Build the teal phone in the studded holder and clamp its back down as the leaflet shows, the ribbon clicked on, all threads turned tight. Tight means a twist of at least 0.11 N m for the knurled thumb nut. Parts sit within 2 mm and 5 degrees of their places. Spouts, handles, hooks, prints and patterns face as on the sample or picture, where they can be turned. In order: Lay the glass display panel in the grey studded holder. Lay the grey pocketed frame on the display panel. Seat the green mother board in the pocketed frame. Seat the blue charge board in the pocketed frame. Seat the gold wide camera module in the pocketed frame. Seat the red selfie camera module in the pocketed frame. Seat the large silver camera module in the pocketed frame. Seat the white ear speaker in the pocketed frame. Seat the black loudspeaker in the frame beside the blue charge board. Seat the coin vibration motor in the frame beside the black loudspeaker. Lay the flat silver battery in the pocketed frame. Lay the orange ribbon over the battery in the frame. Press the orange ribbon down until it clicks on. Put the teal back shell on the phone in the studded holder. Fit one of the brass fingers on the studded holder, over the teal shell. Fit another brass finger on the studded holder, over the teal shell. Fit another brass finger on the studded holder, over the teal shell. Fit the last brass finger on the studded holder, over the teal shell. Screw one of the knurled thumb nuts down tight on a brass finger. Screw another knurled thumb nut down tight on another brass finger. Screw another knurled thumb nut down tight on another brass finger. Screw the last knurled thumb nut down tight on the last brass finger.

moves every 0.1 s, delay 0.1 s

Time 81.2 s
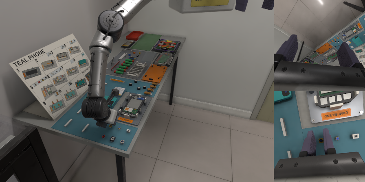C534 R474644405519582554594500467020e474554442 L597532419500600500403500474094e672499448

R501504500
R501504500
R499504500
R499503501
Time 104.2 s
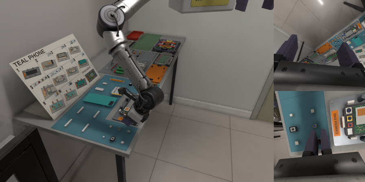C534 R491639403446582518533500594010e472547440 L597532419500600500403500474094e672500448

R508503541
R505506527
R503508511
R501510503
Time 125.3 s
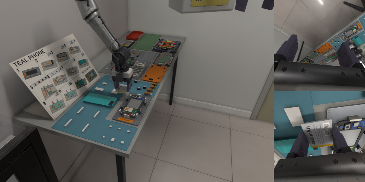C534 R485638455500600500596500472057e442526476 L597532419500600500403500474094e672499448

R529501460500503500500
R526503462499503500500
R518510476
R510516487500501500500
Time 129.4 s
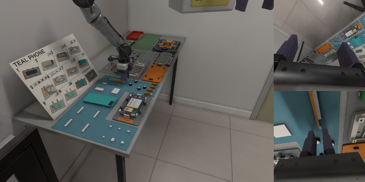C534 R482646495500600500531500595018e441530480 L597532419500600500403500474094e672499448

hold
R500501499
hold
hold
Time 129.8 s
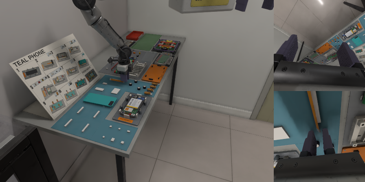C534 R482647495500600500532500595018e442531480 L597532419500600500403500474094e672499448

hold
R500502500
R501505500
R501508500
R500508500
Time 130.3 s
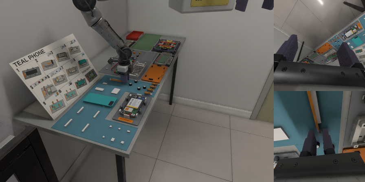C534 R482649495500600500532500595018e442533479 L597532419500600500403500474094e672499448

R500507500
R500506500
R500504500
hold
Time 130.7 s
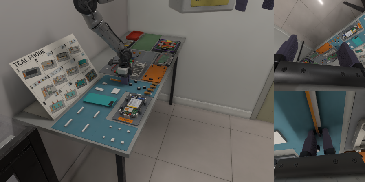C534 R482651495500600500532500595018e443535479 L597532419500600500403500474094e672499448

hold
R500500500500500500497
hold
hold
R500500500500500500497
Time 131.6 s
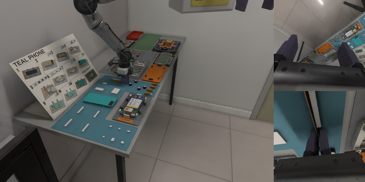C534 R482651495500600500532500595008e443535479 L597532419500600500403500474094e672499448

hold
hold
hold
hold
R499500498500500500497
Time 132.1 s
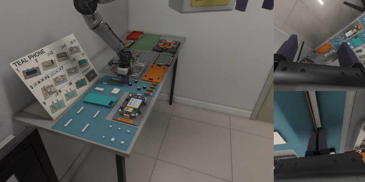C534 R482651495500600500532500595002e443535479 L597532419500600500403500474094e672499448

R498500496
R498500494
R498500493500500500505
R497500493
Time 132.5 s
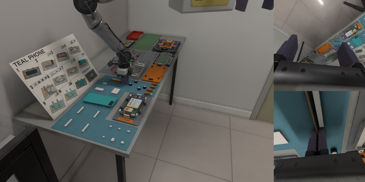C534 R482651493500600500532500595002e443534478 L597532419500600500403500474094e672499448

R497500495500500500516
hold
R500500499
hold
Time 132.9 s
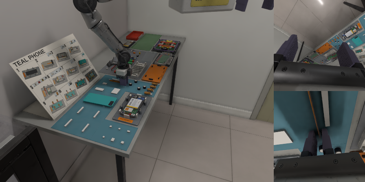C534 R481651491500600500532500595018e443534478 L597532419500600500403500474094e672499448

R500499500
R500498500
R500497500
R500496500
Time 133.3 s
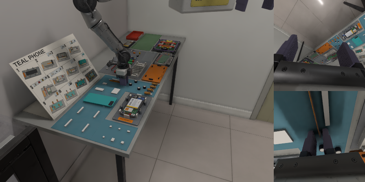C534 R481651491500600500532500595018e442533478 L597532419500600500403500474094e672499448

R500496500
R501498502
R502499503
R502500505
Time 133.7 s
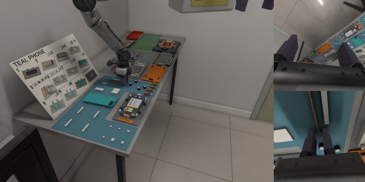C534 R481650492500600500532500595018e442532479 L597532419500600500403500474094e672499448

R501500505
R501500505
R502500504
R501500502
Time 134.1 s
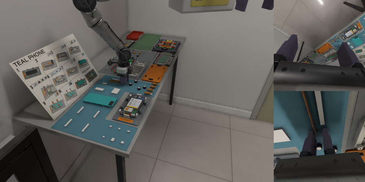C534 R482650494500600500532500595018e442533479 L597532419500600500403500474094e672499448

R500500499
R499499497
R499499497
hold
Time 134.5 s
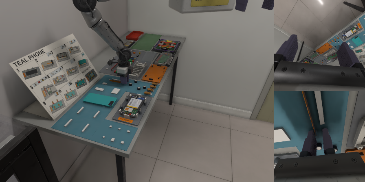C534 R482649493500600500532500595018e442533479 L597532419500600500403500474094e672499448

hold
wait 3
R501500502
R502500505
R503500506
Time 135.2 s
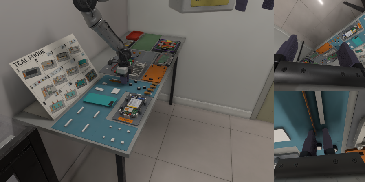C534 R482649494500600500532500595018e442533479 L597532419500600500403500474094e672499448

R502500505
hold
hold
R500500499
R499500497
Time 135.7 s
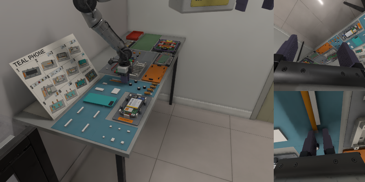C534 R482649495500600500532500595018e442533479 L597532419500600500403500474094e672499448

R499500496
R499500496
R499500498
hold
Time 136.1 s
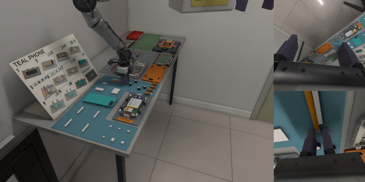C534 R482649494500600500532500595018e442533479 L597532419500600500403500474094e672499448

hold
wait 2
R500502500
R500504500500501500500e502504496
R500504500e502504496
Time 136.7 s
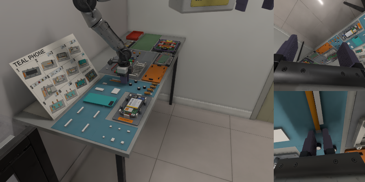C534 R482650494500600500532500595018e443534478 L597532419500600500403500474094e672500448

R500504500e501503498
Re501502498
R500501500
hold
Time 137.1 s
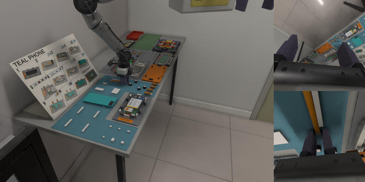C534 R482651494500600500533500595018e443535477 L597532419500600500403500474094e672499448

R500500500500500500490
hold
hold
hold
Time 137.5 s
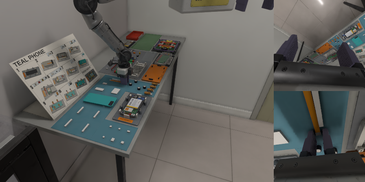C534 R482651494500600500533500595012e443535477 L597532419500600500403500474094e672499448

hold
hold
R499500500500500500497
R499500500500500500497
R500500500500500500497
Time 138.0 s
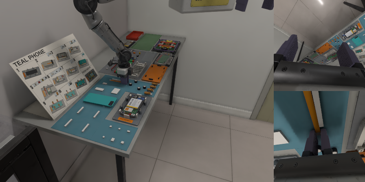C534 R482651494500600500533500595011e443535477 L597532419500600500403500474094e672499448

R500500500500500500504
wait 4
R500493500
R501486498500501500500
R503476489500507500500
R505470477500515500500
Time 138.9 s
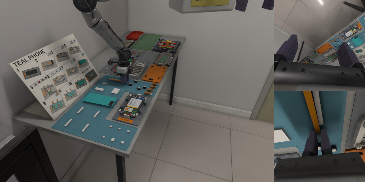C534 R482647493500600500534500594011e442529479 L597532419500600500403500474094e672500448

R507477462500524500500
R510489451500531500500
R513497446500535500500
R512500445500536500500
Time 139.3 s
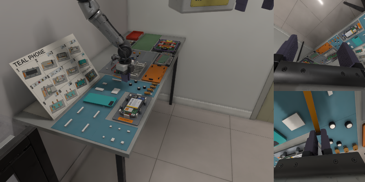C534 R486639476500600500568500574011e441525478 L597532419500600500403500474094e672500448

R511500444500536500500
R511500444500536500500
R511500445500536500500
R511500446500535500500
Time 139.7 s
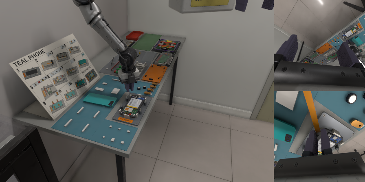C534 R492639452500600500596500527011e444530472 L597532419500600500403500474094e672499448

R511500446500535500500
R511501448500534500500e513514477
R508506461500525500500
R505511475500516501500
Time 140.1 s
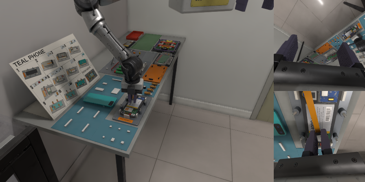C534 R497639429500600501597500477011e450537463 L597532419500600500403500474094e672500448

R502514490
R500512498499502500500
R499507501
hold
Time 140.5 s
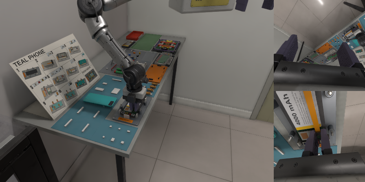C534 R498644425500600500594500467011e452540460 L597532419500600500403500474094e672500448

R500500500
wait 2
R500501500
R500502499500501500500
R500502500
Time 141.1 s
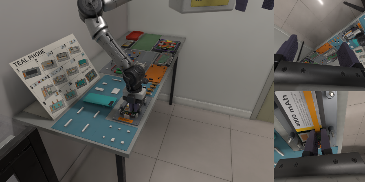C534 R498645425500600500594500467011e453541460 L597532419500600500403500474094e672500448

R500502500
R500502500
R500503500
hold
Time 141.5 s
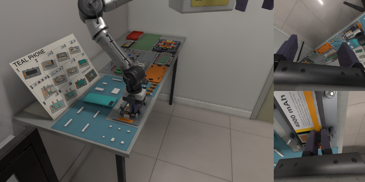C534 R498646425500600500594500466011e453541460 L597532419500600500403500474094e672500448

hold
hold
R500500500500500500510
R500500500500500500504
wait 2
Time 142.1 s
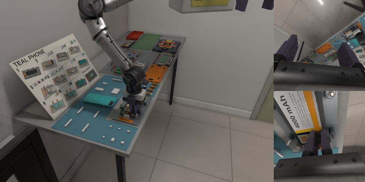C534 R498646425500600500594500466012e453541460 L597532419500600500403500474094e672500448

hold
hold
R500499500
R500497500
R500495500
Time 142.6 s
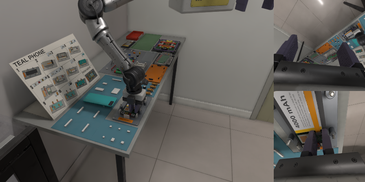C534 R498646425500600500594500466015e453541460 L597532419500600500403500474094e672500448

R500495500
R502496503500500500485
R505498509
R506501511500499500500
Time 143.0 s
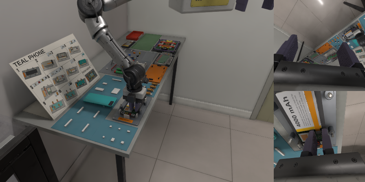C534 R499644426500600500594500466015e452540461 L597532419500600500403500474094e672500448

R505504509
R503505504
R501504501
R500504500
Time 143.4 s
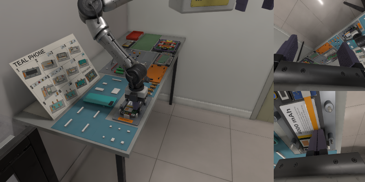C534 R500646429500600500594500467000e452541461 L597532419500600500403500474094e672500448

R499504500
R500504500
hold
hold
hold
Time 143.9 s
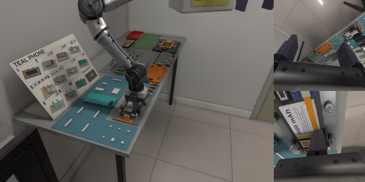C534 R500646429500600500594500467000e453542461 L597532419500600500403500474094e672500448

R500500500
R500497501
R502495504
R503495510
R507497523
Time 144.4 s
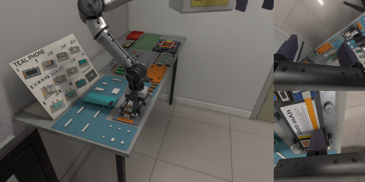C534 R501645430500600500594500467000e452541462 L597532419500600500403500474094e672500448

R511499534
R512500534
R509501526
R504502514
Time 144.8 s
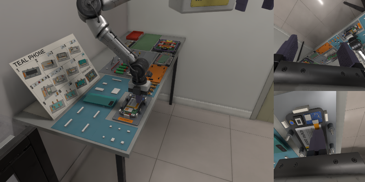C534 R505644443500600500594500467000e450541465 L597532419500600500403500474094e672500448

R501504506
R500505502
R500505500
R500504500
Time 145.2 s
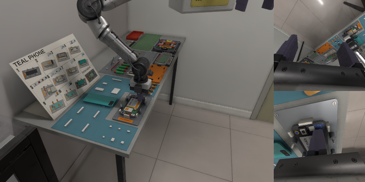C534 R505646446500600500594500467000e450542465 L597532419500600500403500474094e672500448

R500504500
hold
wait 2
R500501500
R500497500
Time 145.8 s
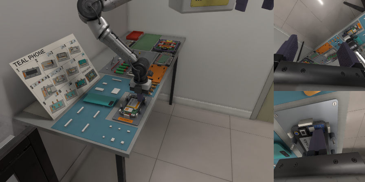C534 R505646446500600500594500467000e450542465 L597532419500600500403500474094e672500448

R500490500
R498486500500498500540
R490485500500491500540
R480486502500482500540
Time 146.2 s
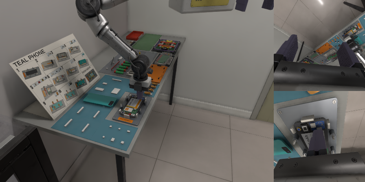C534 R504641446500600500596500473000e448538467 L597532419500600500403500474094e672500448

R466492503500471500540
R456497504500462500540
R451500505500457500540
R451500505500456500540
